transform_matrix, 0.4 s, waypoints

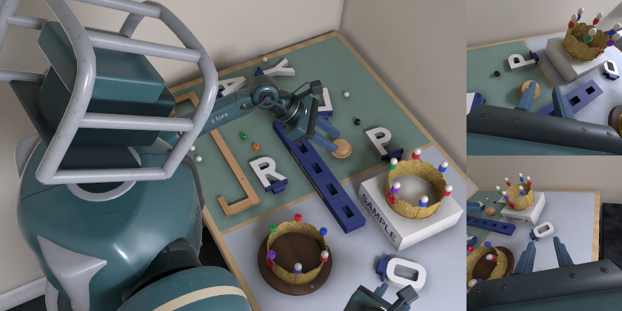R 438 -219 143, 71 38 -59, 46 -89 0, 36. L 556 178 87, 63 -48 -61, -61 -79 -1, 33. Base. Camera -2 -488 1145, 25 55 -80, 90 -43 -1
right matrix: 0.529 0.463 0.711 0.438 0.272 -0.886 0.375 -0.219 0.804 -0.005 -0.594 0.143; gripper: 0.036
left matrix: 0.477 -0.608 0.634 0.556 -0.377 -0.794 -0.477 0.178 0.794 -0.012 -0.608 0.087; gripper: 0.033
base: 0.000 0.000 0.000

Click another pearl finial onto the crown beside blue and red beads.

right matrix: 0.529 0.463 0.711 0.438 0.272 -0.886 0.375 -0.219 0.804 -0.005 -0.595 0.142
left matrix: 0.550 -0.374 0.747 0.656 -0.232 -0.927 -0.294 0.286 0.803 -0.011 -0.596 0.067
